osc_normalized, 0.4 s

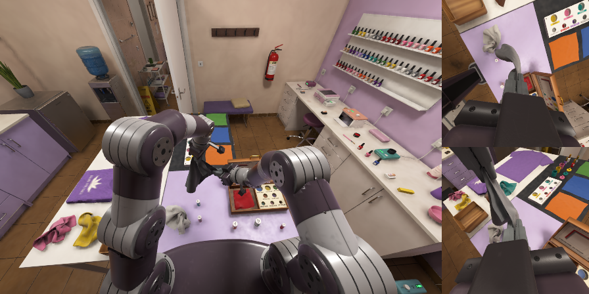R 449 -11 1239, 55 63 -55, 76 -65 0, 6. L 479 72 1314, 17 19 -97, 85 -53 5, 6. Base. Camera 24 -6 1842, 70 -4 -71, -6 -100 0

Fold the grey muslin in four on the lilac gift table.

[-0.005, 0.001, 0.039, 0.000, 0.000, 0.000, 1.00, 0.001, -0.001, 0.036, 0.000, 0.000, 0.000, 0.88, 0.000, 0.000, 0.000]
